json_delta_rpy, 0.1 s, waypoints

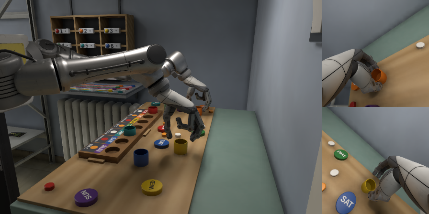R 792 16 928, 0 0 -100, 98 19 0, 52, tips 13 17 134, 25 85 136, 6 84 135, -11 44 72. L 773 401 902, 0 0 -100, -98 -18 0, 38, tips 14 -22 134, 26 -77 136, 7 -75 136, -11 -43 71. Base. Camera 948 -630 1208, -31 91 -28, 95 32 0

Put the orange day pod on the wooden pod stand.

{"right": {"position": {"x": 0.2, "y": 0.0, "z": 0.1}, "rotation": {"roll": -0.1, "pitch": 0.1, "yaw": 0.9}, "thumb": {"thumb_x": -0.1, "thumb_y": -0.2, "thumb_z": 0.0}, "index": {"index_x": 0.9, "index_y": 0.2, "index_z": 0.0}, "middle": {"middle_x": 0.0, "middle_y": -0.3, "middle_z": 0.0}, "ring": {"ring_x": 0.0, "ring_y": -0.6, "ring_z": -0.7}}, "left": {"position": {"x": -7.5, "y": -6.4, "z": 9.9}, "rotation": {"roll": -0.1, "pitch": -0.2, "yaw": -0.4}, "grip": 0.20, "thumb": {"thumb_x": 1.2, "thumb_y": -10.6, "thumb_z": -2.0}, "index": {"index_x": -0.4, "index_y": 5.0, "index_z": -1.1}, "middle": {"middle_x": 0.0, "middle_y": 2.4, "middle_z": -1.5}, "ring": {"ring_x": 0.0, "ring_y": 0.0, "ring_z": -4.8}}, "base": {"forward": 0.1, "left": 0.2, "turn_left": 0.0}}
